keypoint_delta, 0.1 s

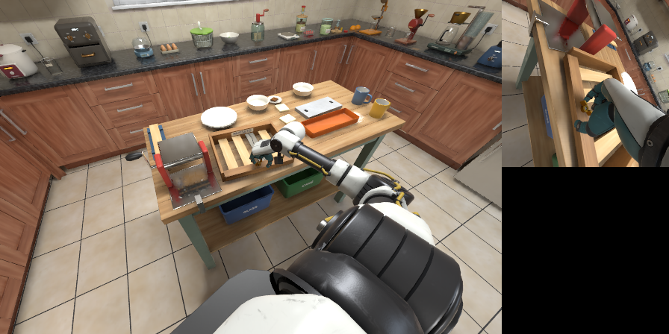R 42 596 561, 4 99 14, -95 0 32, 27, tips 15 17 124, 15 76 125, 6 43 75, -10 40 66, -22 39 60. Base. Head -41 48. Camera 656, 0 74 67, 100 0 0

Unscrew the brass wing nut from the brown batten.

R500499501497501498506501497t500500500i500500500m500500500r500500500l500500500 B500500500 E501500
